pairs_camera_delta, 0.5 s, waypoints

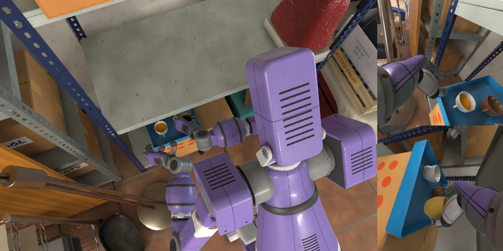R -11 -28 1275, 16 -43 89, -98 -18 9, 51, tips 15 14 124, 21 82 125, 4 78 125, -13 75 121. L -154 92 1194, -10 -41 91, 96 -29 -3, 28, tips 15 -25 125, 21 -68 125, 4 -68 125, -12 -69 122. Camera 1702, -1 -36 -93

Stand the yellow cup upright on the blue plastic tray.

R: position x=-9 y=+26 z=+45 rotation rx=+0.0 ry=-1.1 rz=-2.8 grip=-15 thumb thumb_x=+0 thumb_y=+17 thumb_z=-2 index index_x=-1 index_y=-10 index_z=-1 middle middle_x=+0 middle_y=-6 middle_z=-1 ring ring_x=+0 ring_y=-1 ring_z=+0 | L: position x=+0 y=+0 z=+0 grip=-1 thumb thumb_x=+0 thumb_y=+0 thumb_z=+0 index index_x=+0 index_y=+1 index_z=+0 middle middle_x=+0 middle_y=+0 middle_z=+0
